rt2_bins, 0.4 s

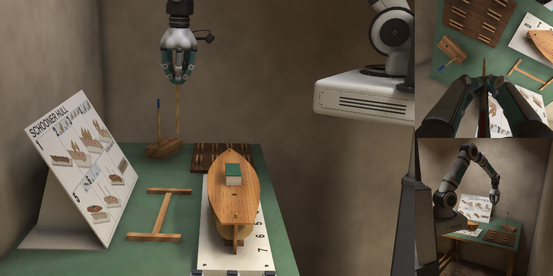R 612 187 285, 5 0 -100, -12 99 0, 4, tips 0 -9 146, 9 -3 147, 6 8 147, -6 8 146, -9 -3 147. Base. Camera -314 1234 517, 59 -76 -28, -79 -61 1

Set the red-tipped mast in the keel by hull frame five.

0 70 176 127 130 128 128 238 128 128 128 128 128 128 128 128 128 128 128 128 128 128 128 128 128 128
